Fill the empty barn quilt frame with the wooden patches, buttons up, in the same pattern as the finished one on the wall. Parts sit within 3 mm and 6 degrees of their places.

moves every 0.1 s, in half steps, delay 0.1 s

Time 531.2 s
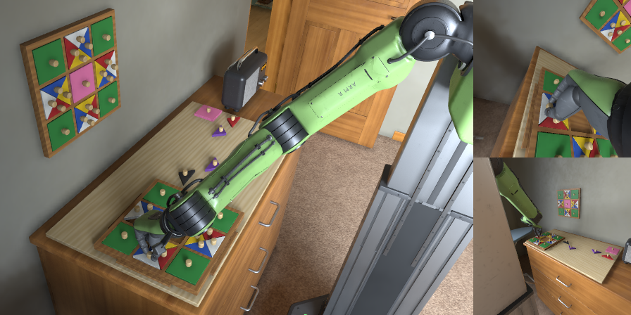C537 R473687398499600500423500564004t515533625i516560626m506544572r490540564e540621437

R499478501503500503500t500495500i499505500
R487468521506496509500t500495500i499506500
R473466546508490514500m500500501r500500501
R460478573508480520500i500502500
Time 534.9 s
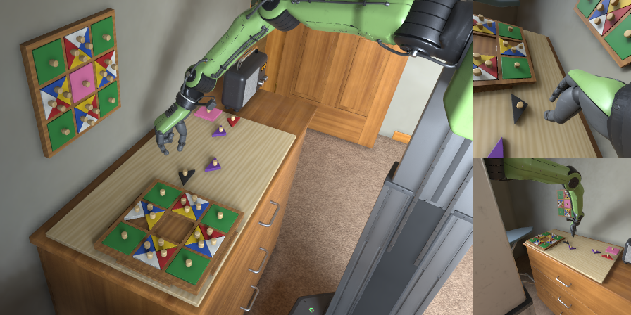C537 R476680492513599501409512460013t515527625i515566626m506544575r490540566e537573499

B484501418
B485501419
B486501425
B487501435
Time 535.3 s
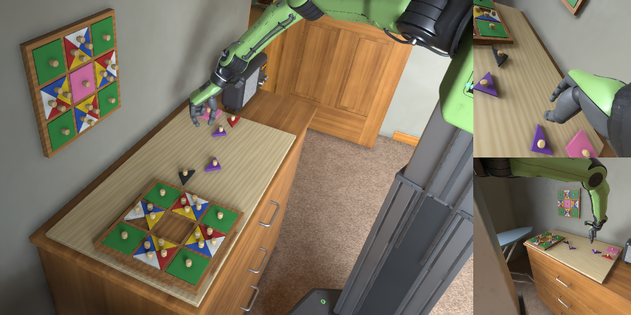C537 R497680530512599498403511481013t515527625i515566626m506544575r490540566e558574524

B489501448
R499498496 B492501463
R497498494 B496500479
hold
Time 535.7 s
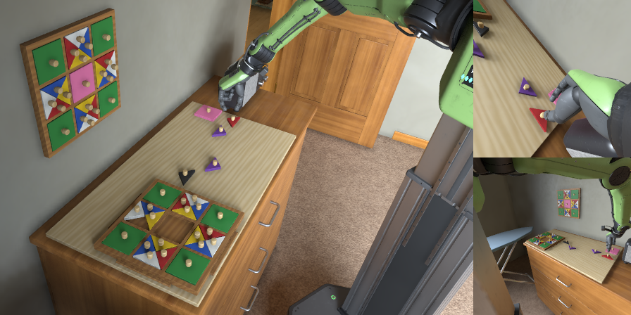C537 R516680555511599496401511496013t515527625i515566626m506544575r490540566e576574539

R494500494
hold
hold
hold
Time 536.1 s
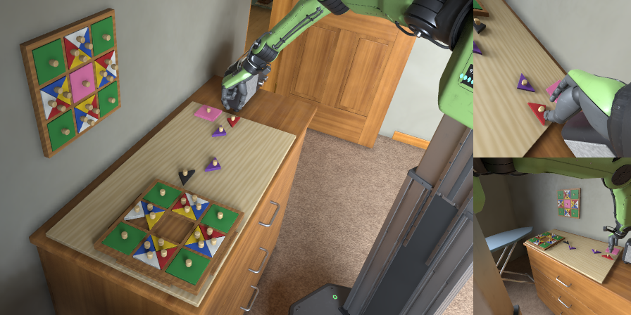C537 R517680556511599496401511497013t515527625i515566626m506544575r490540566e577574540

hold
hold
R501508499501502504500
R503518497504504507500
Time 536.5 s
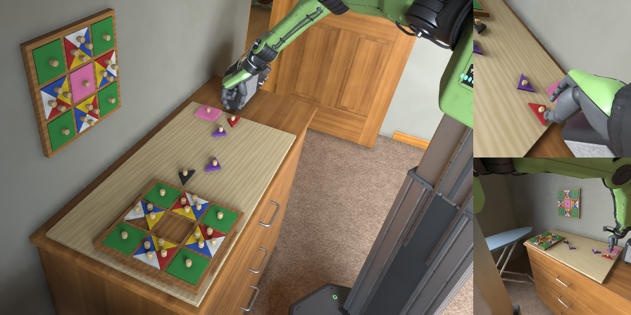C537 R517680556511599496401511497013t515527625i515566626m506544575r490540566e577574540

R507532496506508511500
R509542494506510514500
R506538494504508513500
R503524497504504507500
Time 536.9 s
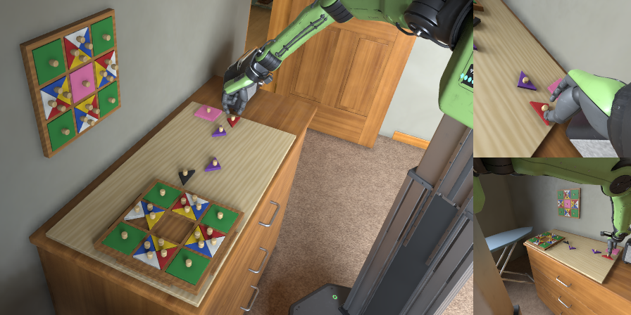C537 R518686555504600498400504502013t515527625i515566626m506544575r490540566e583580541

R499512499503502503500
hold
hold
R501500501500500500500
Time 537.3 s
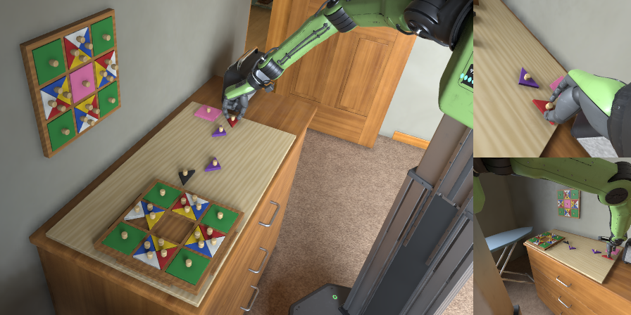C537 R518689555501600500400501504013t515527625i515566626m506544575r490540566e586585540

hold
R500500500
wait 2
R500498497t500506500i500493500
hold
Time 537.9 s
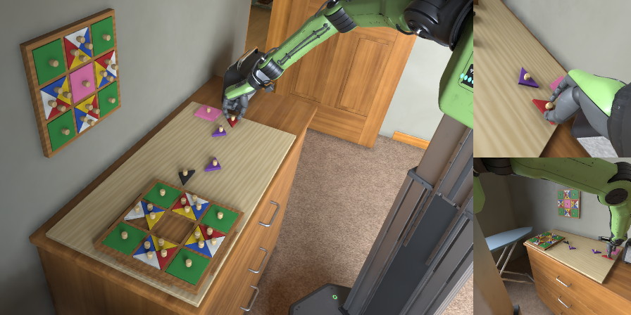C537 R518689555501600500400501504012t515528625i515565626m506544575r490540566e586585540

Rt500506500i501493500
Rt500506500i501493500
Rt500506500i501493500
Rt500503499i500496499m500500499
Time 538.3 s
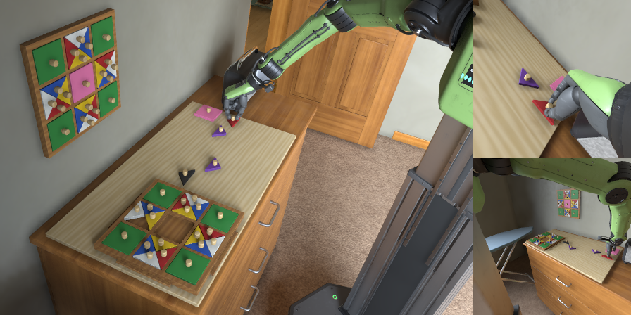C537 R518689555501600500400501504003t515533625i516559627m506544575r490540566e585585540

Rm500500498r500500499
R500500500r500500498
R500490500500500497500m500500498
R497478500499500493500
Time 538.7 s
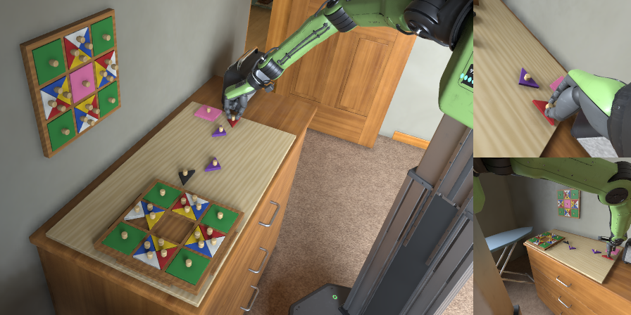C537 R518689555501600500400501504003t515533625i516558626m506544573r490540565e586585540

R493456501494498486500
R484444504490500482500
R467454510493512493500
R452474517497524508500
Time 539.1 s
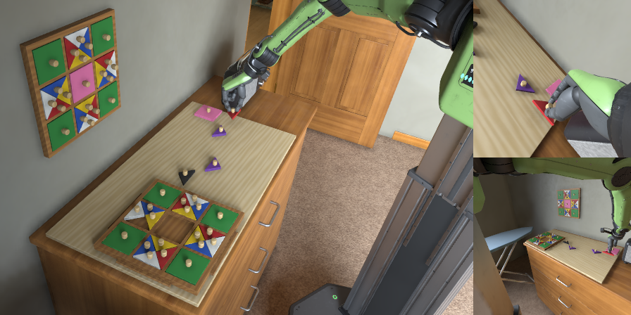C537 R516680555510599496401510504003t515533625i516558626m506544572r490540564e578575540

R452488519501530518500
R457494519506530520500
R462498515508532520500
R465500512507532521500
